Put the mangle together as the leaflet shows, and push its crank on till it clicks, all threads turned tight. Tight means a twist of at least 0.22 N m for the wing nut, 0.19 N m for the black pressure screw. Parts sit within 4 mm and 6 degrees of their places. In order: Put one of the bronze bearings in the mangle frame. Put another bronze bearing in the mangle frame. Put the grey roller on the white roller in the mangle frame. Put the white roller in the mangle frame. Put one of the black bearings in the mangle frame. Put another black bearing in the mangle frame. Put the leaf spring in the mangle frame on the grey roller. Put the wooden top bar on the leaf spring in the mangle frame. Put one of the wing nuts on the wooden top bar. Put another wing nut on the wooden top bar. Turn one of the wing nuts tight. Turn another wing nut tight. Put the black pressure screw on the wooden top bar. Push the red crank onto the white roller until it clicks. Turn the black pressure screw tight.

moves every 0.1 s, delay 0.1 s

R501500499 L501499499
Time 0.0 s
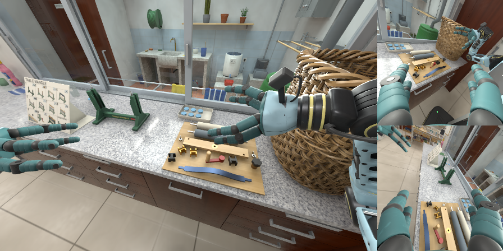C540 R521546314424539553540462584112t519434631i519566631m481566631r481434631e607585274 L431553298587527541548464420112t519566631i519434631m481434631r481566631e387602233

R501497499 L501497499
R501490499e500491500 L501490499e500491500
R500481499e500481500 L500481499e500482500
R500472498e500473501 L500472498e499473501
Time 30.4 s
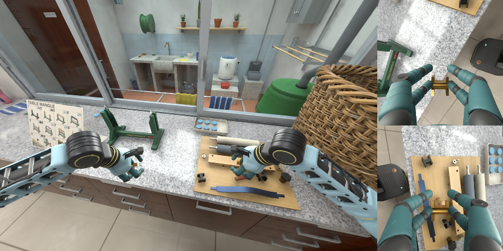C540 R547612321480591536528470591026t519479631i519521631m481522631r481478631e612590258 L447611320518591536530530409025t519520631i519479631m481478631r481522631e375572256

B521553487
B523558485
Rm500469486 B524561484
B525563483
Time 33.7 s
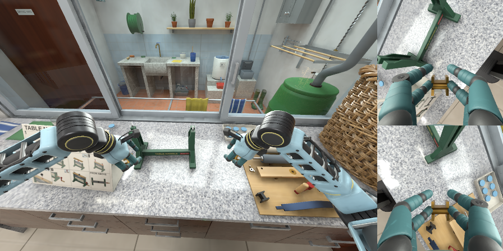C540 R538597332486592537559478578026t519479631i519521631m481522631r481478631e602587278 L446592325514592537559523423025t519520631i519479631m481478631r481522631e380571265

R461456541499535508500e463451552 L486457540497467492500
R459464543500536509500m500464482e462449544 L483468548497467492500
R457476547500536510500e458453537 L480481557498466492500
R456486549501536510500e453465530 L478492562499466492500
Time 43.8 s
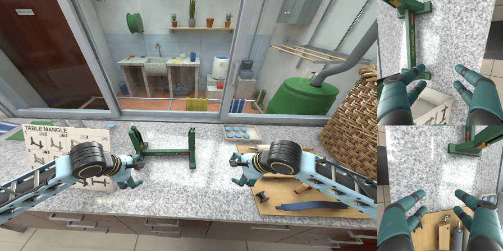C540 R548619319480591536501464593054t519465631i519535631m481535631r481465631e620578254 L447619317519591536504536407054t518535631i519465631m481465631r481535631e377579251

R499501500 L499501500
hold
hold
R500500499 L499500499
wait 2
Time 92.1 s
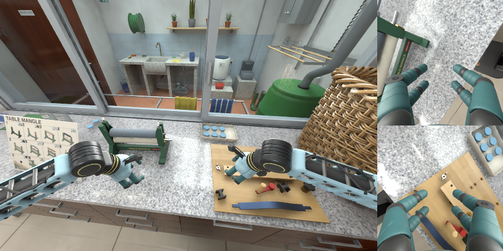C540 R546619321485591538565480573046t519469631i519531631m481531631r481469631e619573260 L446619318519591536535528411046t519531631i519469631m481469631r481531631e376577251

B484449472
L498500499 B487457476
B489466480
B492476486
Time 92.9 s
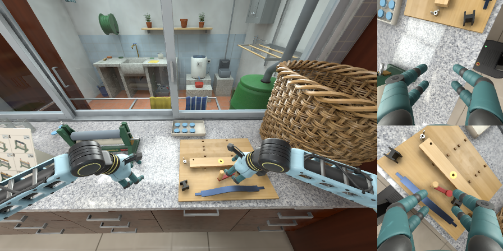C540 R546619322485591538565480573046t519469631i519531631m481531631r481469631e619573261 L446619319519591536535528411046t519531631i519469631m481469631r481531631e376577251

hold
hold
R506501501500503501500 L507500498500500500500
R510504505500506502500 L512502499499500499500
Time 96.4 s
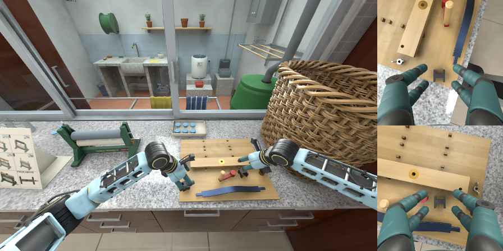C540 R569637337489591541597500525046t519469631i519531631m481531631r481469631e621574255 L496637320540591513532500405046t519531631i519469631m481469631r481531631e411605274

R499535498t500505500i500494500m500494500r500506500 L499536500t500494500i500506500m500505500r500494500e499506492
R499527498500500500500t500503500i500494499m500494499r500505499 L499528499t500490500i500510500r500490500
R499517498t500515497i500477494m500477494r500523494 L499519499t500495500i500505500m500505500r500495500
R499509498t500505500i500495500m500495500r500505500 Lt500495500i500505500m500505500r500495500
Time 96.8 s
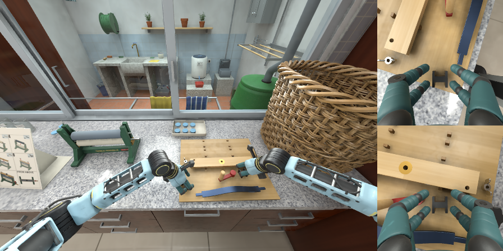C540 R569647336489591541597500525033t519474630i519524630m481524630r481476630e620577255 L496647320540591513532500405032t519524631i519475631m481473631r481524631e410607271

R499503499t500504501i500497501m500501501r500499501 L499504499t500497500i500504500m500505500r500497500
Rt500503500i500495499m500490498r500510498 Lt500499500i500501500m500501500r500499500
Rt500516494i500477490m500472489r500528489 Lt500495498i500510497m500509497r500490497
Rt500523489i500466481m500461480r500538480 Lt500489496i500518493m500519493r500480493
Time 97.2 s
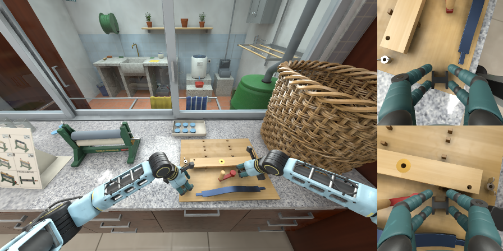C540 R569648337489591541597500525014t519483629i519513628m481522631r481477631e620578255 L496648320540591513532500405027t519521631i519479631m481476631r481523631e410607271

Rt500514494i500478489m500469486r500531486 Lt500486495i500523491m500524491r500475490
Rt500488505i500518507m500499500r500502500 Lt500490496i500516493m500522492r500477491
Ri500520508m500499501r500502501 Lt500508504i500488505m500502501r500499501
Lt500511505m500503501
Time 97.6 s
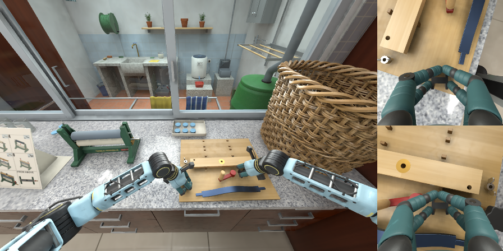C540 R569648337489591541597500525011t519484630i519511628m481523631r481477631e620578255 L496648320540591514533500405000t519511627i519495625m481477631r481522631e410607271

Rm500497500r500504500 Lt500510504
Ri500503501m500496500 Lm500505500r500497500
Rm500495499r500505499 Lm500506499
R499499499 L500499499r500496499
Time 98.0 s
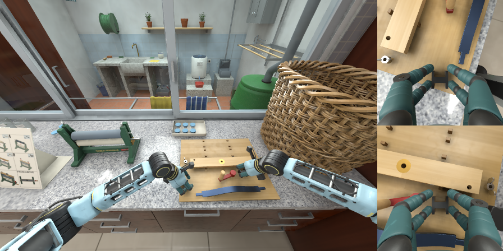C540 R569648337489591541597500525025t519479631i519521631m481523632r481477632e620578255 L496648320540591514533500405025t519521631i519480631m481476632r481523632e410607271

R499497499m500494499r500506499 L500497499m500506499
R499493499 L499493499m500507499r500495499
R499486499500499500500m500493498r500507499 L499487499m500507498r500494498
R497479497500497499500 L495480498501500501500m500507498
R494471494501492497500m500492498r500508498 L489473498502500501500m500508498r500493498
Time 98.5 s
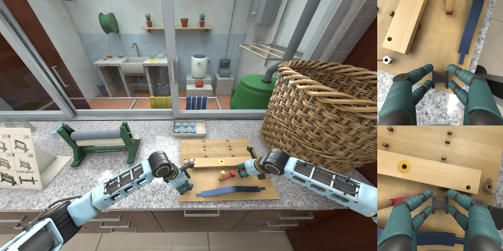C540 R569645336489591541597500526025t519479631i519521631m481523632r481477632e620576255 L496646320540591514532500405025t519521631i519480631m481477632r481524632e410606272

R489466490501486495500m500492498 L480468498503500503500m500508498
R484460487502479493500 L471464498504500504500m500508497r500492498
R478458483503472491500m500491497r500509497 L461462497505500505500
R474457478504465488500 L451463497507500507500m500509497r500491497
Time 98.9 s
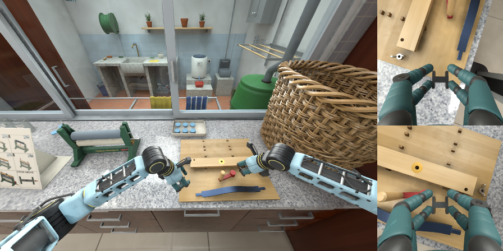C540 R566635334488591540591494541025t519479631i519521631m481523632r481477632e622572254 L490635320537591517532504406025t519521631i519480631m481478632r481524632e404602272

R470458475504459486500r500510497 L443464496508500508500
R468459474505457486500m500490497r500510497 L438465496509500509500m500509497r500490497
R470463475504459487500 L437466496509500509500
R473468477504463488500r500511496e500493507 L439468496508500509500r500489497
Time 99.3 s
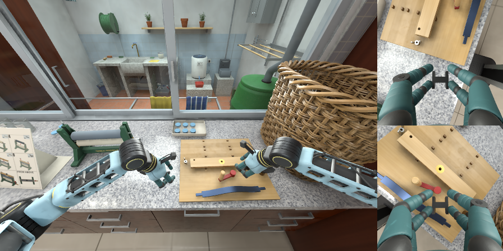C540 R555620325483591538558478578025t519479631i519520631m481523632r481477632e623569254 L469622319529592527532517407025t519521631i519480631m481478631r481523631e391594266

R479474482504470491500m500489497 L445471496507500508500m500510497
R484481486503477493500 L452475497506500507500r500488497
R489487490502485496500m500489496r500512496 L462480497505500506500
R494493494501491498500m500488496 L472486498504500505500m500511497r500487496
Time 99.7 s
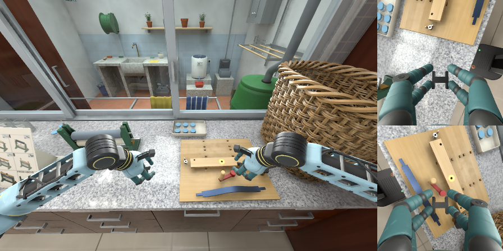C540 R550613321481591537533471590025t519479631i519520631m481523632r481477631e622567256 L454615319522592533530526408025t519521631i519480631m481478631r481523631e381583258

R497496497500496499500 L483491498
Rr500513496 L491495499r500487496
R500499499m500487496 Lr500486496
Lm500512497
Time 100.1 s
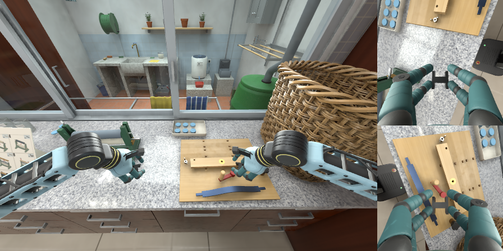C540 R549612320480591536528470591025t519479631i519520631m481523631r481477631e622567257 L449612319519591536529529409025t519521631i519480631m481478631r481523631e378579255

Rr500514496
Rm500486496 Lr500485496
Lm500513496
Rr500515496 Lm500514496
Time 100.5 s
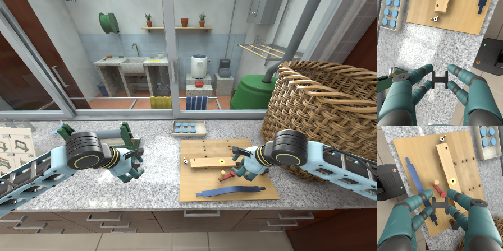C540 R549612320480591536528470591025t519479631i519520631m481523631r481477631e622567257 L448612319519591536529529409025t519521631i519480631m481477632r481522631e378579255

Rm500485496
Lm500515496r500485495
Lm500515495
R501499498m500484495r500516495 Lr500484495
Lm500516495
Rr500517495
hold
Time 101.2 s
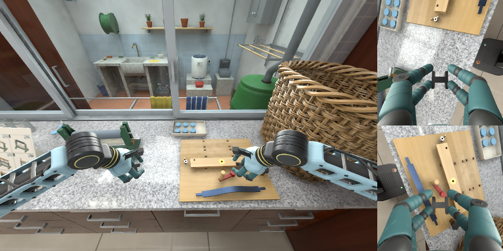C540 R549612320480591536528470591025t519479631i519520631m481522631r481477631e622567256 L448612319519591536529529409025t519521631i519480631m481477632r481522631e378579255

Rm500483495 Lm500517495
Rm500483494r500518494 Lr500483495
Lm500517494r500483494
Lm500518494 B501506501
Rm500482494 Lr500482494 B503516501
Rr500519494 L498500499 B505527502
B507537504
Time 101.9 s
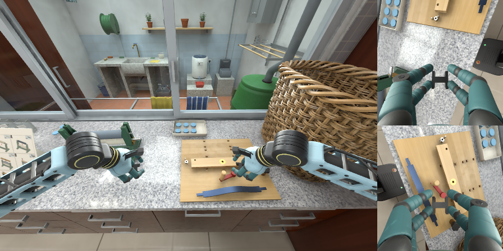C540 R548612320480591536528470591025t519479631i519520631m481522631r481477631e618567257 L448611319518592536529530409025t519521631i519480631m481478631r481522631e374579255

Lm500519494 B508546505
Rm500481493r500520493 Lr500481493 B510553505
Lm500519493 B511559505
B511562506
